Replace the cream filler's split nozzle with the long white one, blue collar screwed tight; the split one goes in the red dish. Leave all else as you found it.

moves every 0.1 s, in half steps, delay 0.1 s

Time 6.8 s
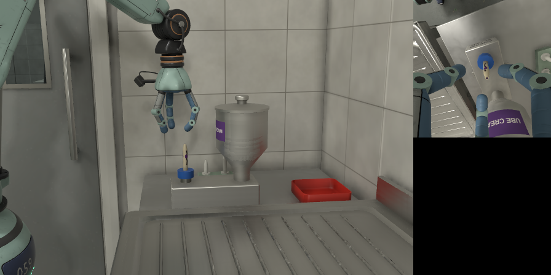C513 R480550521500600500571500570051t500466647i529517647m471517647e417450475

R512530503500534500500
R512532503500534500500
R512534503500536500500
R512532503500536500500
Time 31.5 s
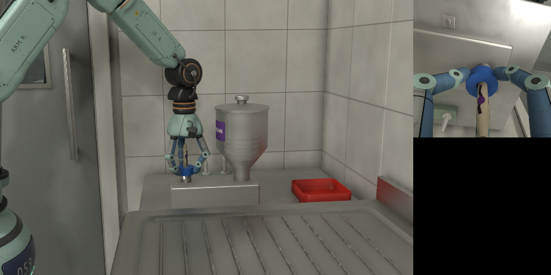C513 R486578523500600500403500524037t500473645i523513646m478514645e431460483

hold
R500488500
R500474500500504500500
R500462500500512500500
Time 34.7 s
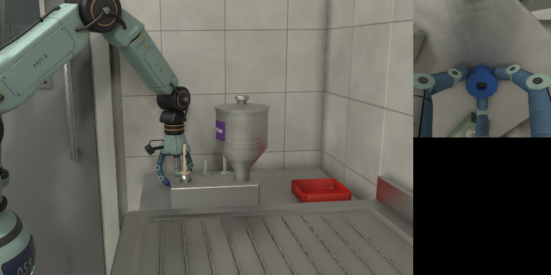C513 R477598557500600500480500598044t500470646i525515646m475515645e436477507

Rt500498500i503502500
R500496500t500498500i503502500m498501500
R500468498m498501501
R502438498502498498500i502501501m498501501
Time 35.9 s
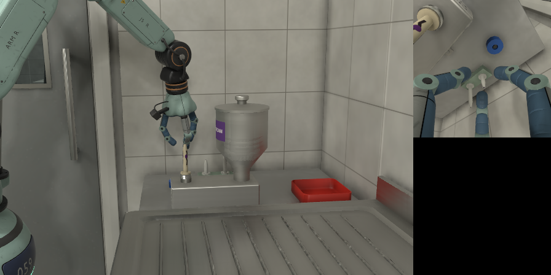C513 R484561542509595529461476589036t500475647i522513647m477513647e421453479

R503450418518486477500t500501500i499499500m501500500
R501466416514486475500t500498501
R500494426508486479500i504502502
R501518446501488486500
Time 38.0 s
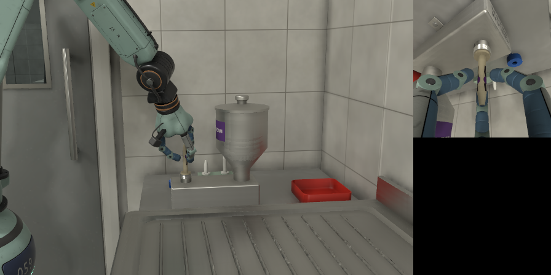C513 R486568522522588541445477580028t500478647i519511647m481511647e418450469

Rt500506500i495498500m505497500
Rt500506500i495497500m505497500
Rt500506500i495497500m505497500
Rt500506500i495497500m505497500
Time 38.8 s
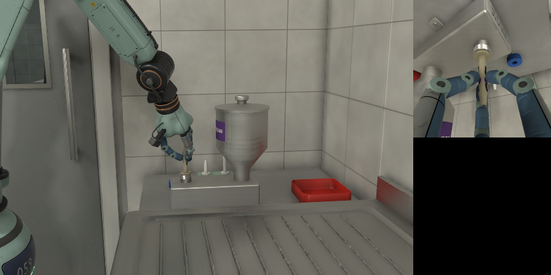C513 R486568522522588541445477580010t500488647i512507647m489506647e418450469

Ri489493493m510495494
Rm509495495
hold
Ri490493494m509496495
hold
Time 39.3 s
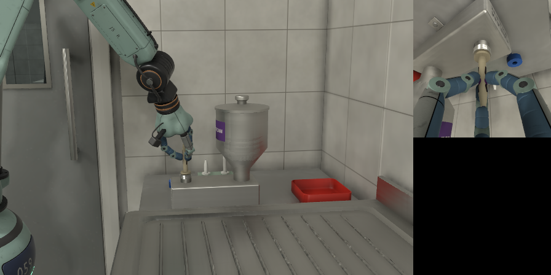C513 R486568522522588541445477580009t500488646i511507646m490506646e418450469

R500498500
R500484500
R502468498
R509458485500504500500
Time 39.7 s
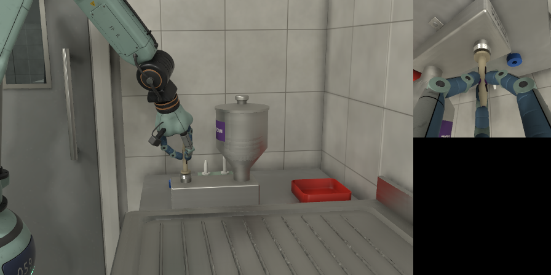C513 R486566522522588541445477580008t500488646i511507646m490505645e416449468

R521460468500510502500i490491493m507497496
R539480441502516504500
R557504419501522506500
R568518414502524504500
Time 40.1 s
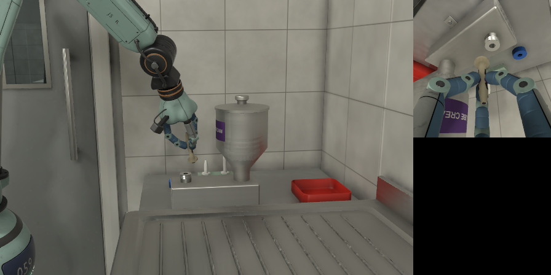C513 R493560513524589540453475584008t500488646i511507646m491505645e416449465

R577518422502524502500
R588516439504518500500
R598516458504514496500
R606514479505510492500
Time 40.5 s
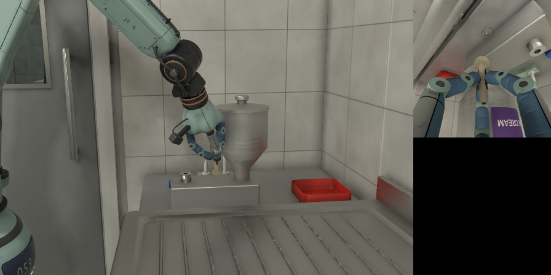C513 R510563498528588538466472590008t500488646i511507646m491505645e428454463

R611512498505504490500
R611512512507500489500i491491494m507498497
R608512523507500489500
R605512535507498487500
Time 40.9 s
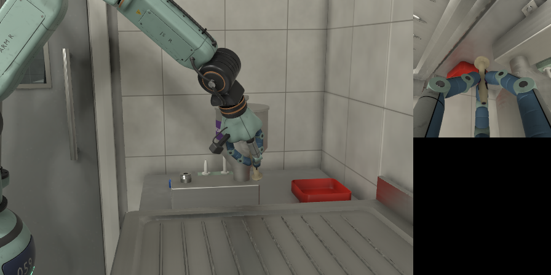C513 R534566498534584541467470589008t500488646i511507646m491505645e443465464

R603514545509496487500
R600516555513492485500
R595518562513490485500
R588520570513490485500m506497497
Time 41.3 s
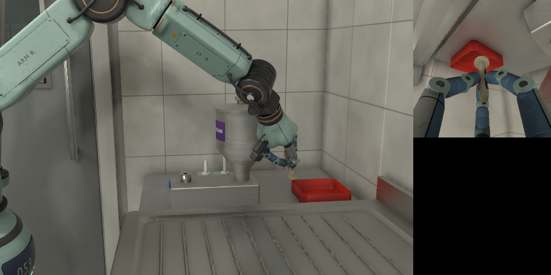C513 R559570509540577550459466585008t500488646i512506646m491506645e457482467

R578522573515490485500
R568520568515490483500
R553514555511492485500
R529506533507496491500
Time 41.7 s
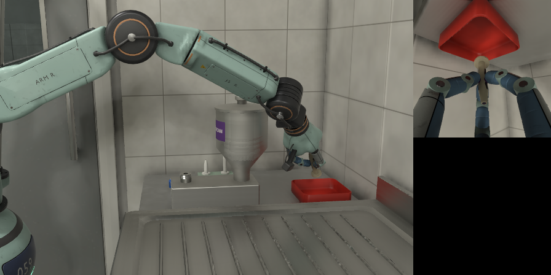C513 R572574522542569559451463579008t500488646i512506646m491506645e467500472

R509502515t501508496i490491493m505497498
hold
hold
R517516517
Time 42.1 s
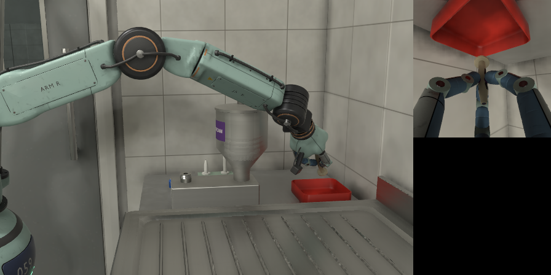C513 R575574525544566561449462578008t500488646i512506646m491506646e467501472

R529534531500500498500
R524546528
R513542515
R504542504
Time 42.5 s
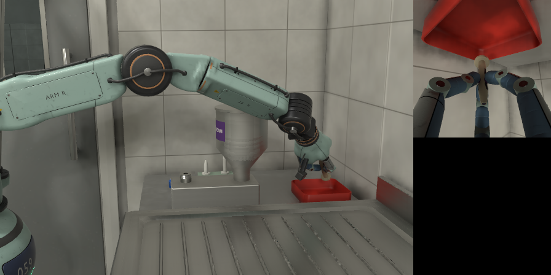C513 R579581530544566561449463577008t500488646i512506646m491506646e471514475

R502540500
R500526500
R500508500
R500500500
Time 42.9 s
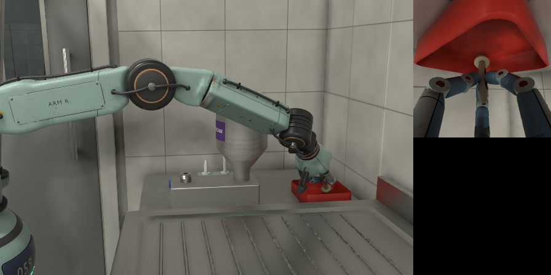C513 R579588530544566561449463577008t500488646i512506646m491506646e471517475

hold
Rt501506497i492493495m503498498
Rt500502499i497498498m501499499
R500500500500498500500t500499500i501501500m499501500
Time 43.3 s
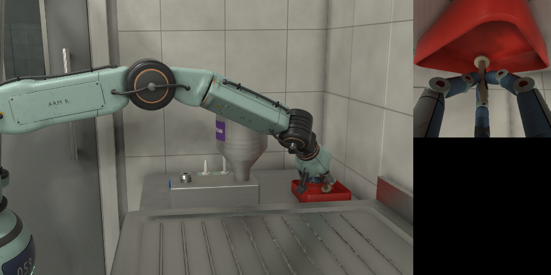C513 R580588530544566561449463577008t500488646i512506646m490505646e471517475

Rt500497500i503501500m497502500
Rt500495500i504502500m496503500
Rt500490500i508505500m491505501
Ri506504500
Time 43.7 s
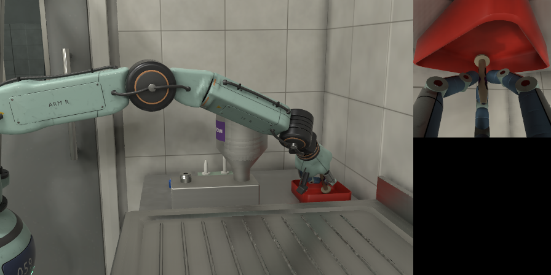C513 R580588530544566561448463577016t500484646i515508646m487508646e472518475

hold
hold
R500498500
R500496498
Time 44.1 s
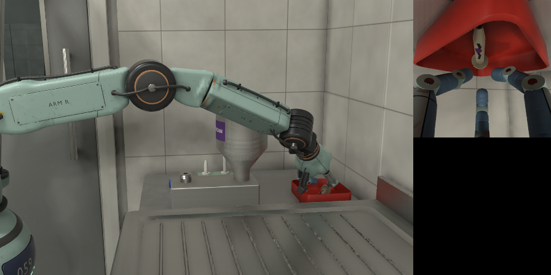C513 R580588530544566561448463577030t500477646i520512646m481511647e472518475

R500494498
R498494500
R498492500
R500492500
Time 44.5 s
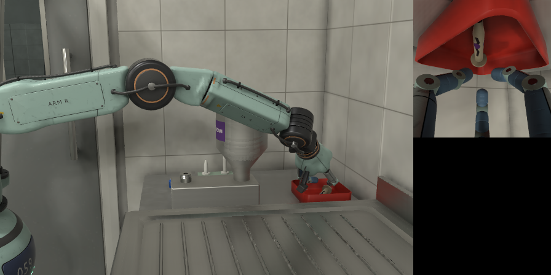C513 R579587530544566561448463577030t500477646i520512646m481511647e471516475

R500490498
R498486498
R495466494
R491442491
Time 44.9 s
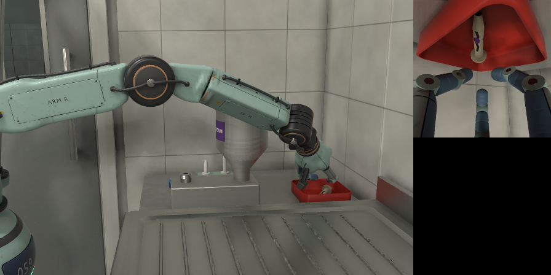C513 R579584529544566561448463577030t500477646i520512646m481511647e471513475

R490420497
R487410509500500500500t500498500i502501500m498501500
R486404527500500498500
R486402541500500496500
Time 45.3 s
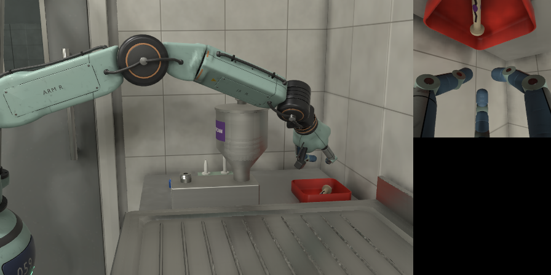C513 R577566530544566561448463577032t500476646i521512646m480512647e466500475

R488404549501500494500
R487402553503500492500
R485404553503500492500
R483404553503502494500
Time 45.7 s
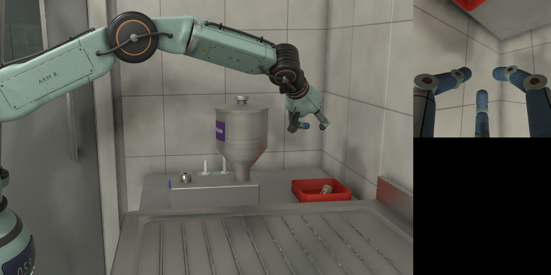C513 R574545540547563562447465577034t500475646i522513646m479512647e461491479

R475408556502504496500
R467416559502506500500
R448436564501510508500
R430460566499514516500
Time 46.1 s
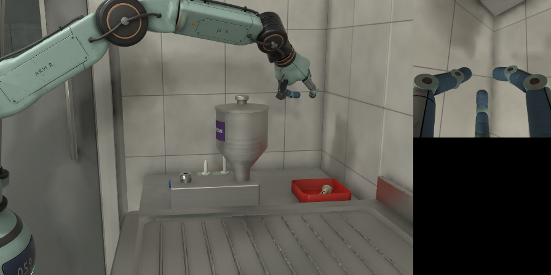C513 R566525554550562560451463579034t500475646i522513646m479512647e453482484

R417494559494518522500
R411526549492522525500
R412550539490524527500
R415562531488524525500
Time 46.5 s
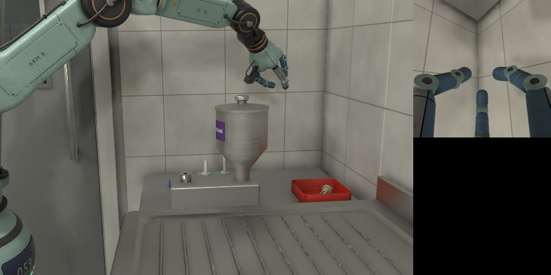C513 R549527564548572551467461586034t500475646i522513646m479512647e443473490

R417568529488522521500
R421574527488522517500
R426578524489524515500
R430584520487524513500
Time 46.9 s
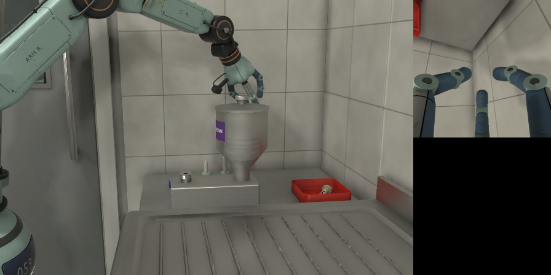C513 R532543570544582536488466593034t500475646i522513646m479512647e437470495

R434588516487522509500
R437590515487520507500
R445578511492518505500
R455566508494514503500
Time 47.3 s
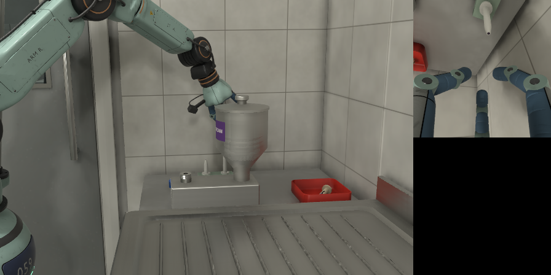C513 R517562573544587522505474596034t500475646i522513646m479512647e434472502

R471540506496508502500
hold
R498504500
hold
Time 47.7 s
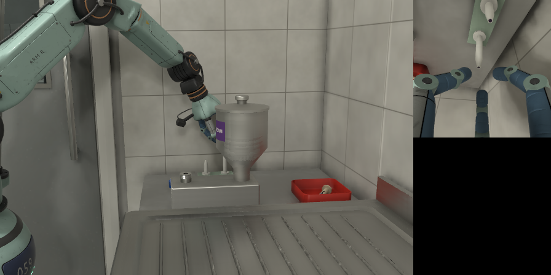C513 R512569573544588517510476597034t500475646i522513646m479512647e434473504

hold
hold
R504520498
R508542497
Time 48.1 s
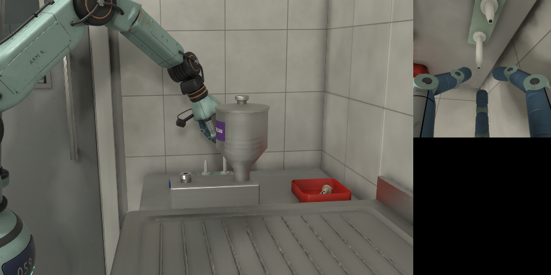C513 R513570573544588517510476597034t500475646i522513646m479512647e434474505

R510550497
R508544499t500503500i497498500m502499500
R504542498500502500500t500503499i496498499m505497498
R502538498t500503500i497499500m502499500
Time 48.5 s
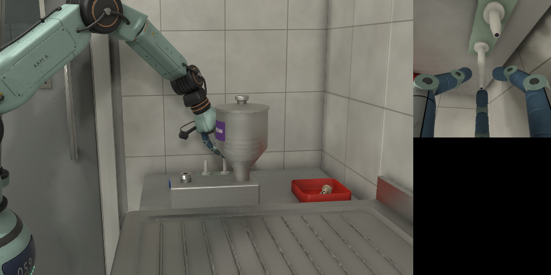C513 R514582573544588517511476597029t500477646i519511646m481511646e438479507

R502522500t500502499i497498499m504498498
R500508500t500499501i501501501m499501501
Rt500502500i497498499m504498499
Rt500503501i498498501m502499501
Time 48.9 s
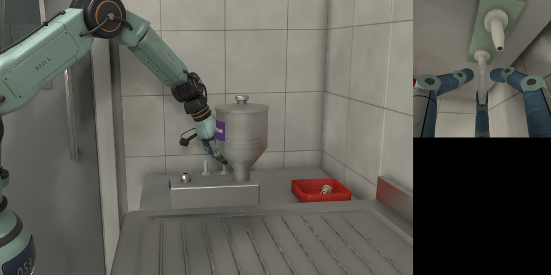C513 R514584573544588517511476597027t500478646i519511646m482511646e438480508

Rt500504500i497498500m503498500
Rt500504501i497498501m503498501
Rt500505500i496498500m503498500
Rt500505500i496498500m504498500
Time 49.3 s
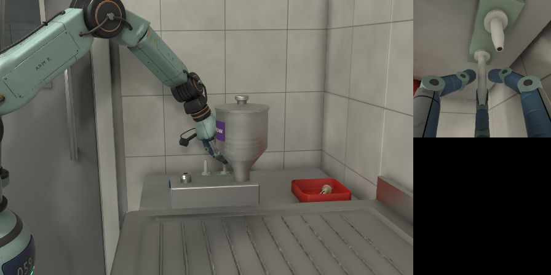C513 R514584573544588517511476597018t500483647i515508647m486508647e438480508

Rt500506500i495498500m504497500
Rt500505500i496498500m504498500
Rt500502500i498499500m504498500
Rt500503498i496497497m504498497
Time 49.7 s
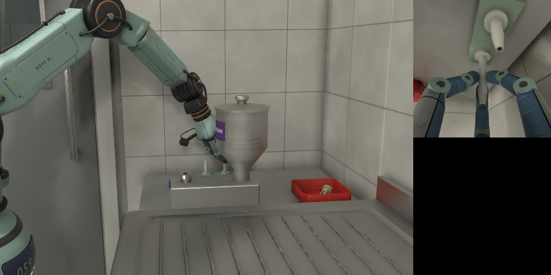C513 R514584573544588517511476597011t500487647i512507647m489507647e438480508

Rt500506496i492495494m508495494
Rt500509495i489493493m511494493
Rm510494494
Rt500508496m509495495
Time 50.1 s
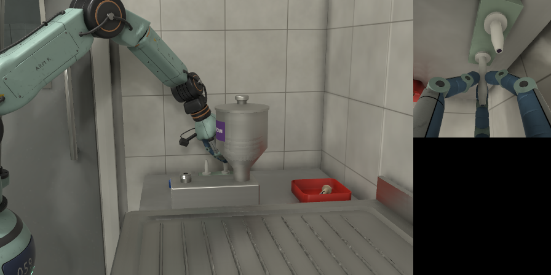C513 R514584573544588517511476597009t500488646i511507646m490506646e438480508

hold
hold
R500486500
R500470500
R500454500
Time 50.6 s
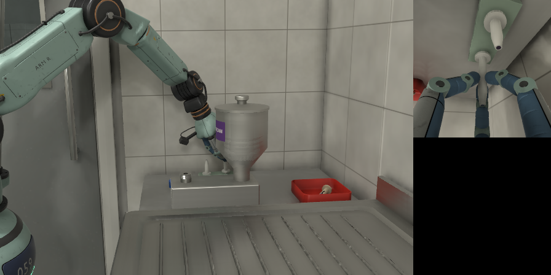C513 R514579573544588517511476597008t500488646i511507646m490506645e438479507

R498444496498500502500
R486442473495496506500
R470448449495494508500
R458464428493494509500
